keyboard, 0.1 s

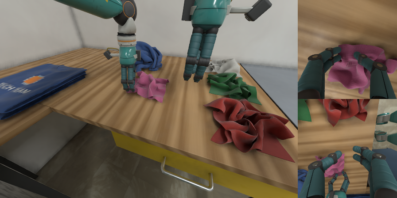R 109 109 250, 0 100 -1, -35 -1 -94, 27, tips 0 -23 145, 12 21 147, -12 21 146. L -71 222 376, 0 100 -4, 9 4 100, 30, tips 0 24 146, 12 -23 147, -12 -23 147. Base. Head 12 38. Camera 248, 0 62 79, 100 0 0

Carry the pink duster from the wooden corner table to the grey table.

L> f3 w1
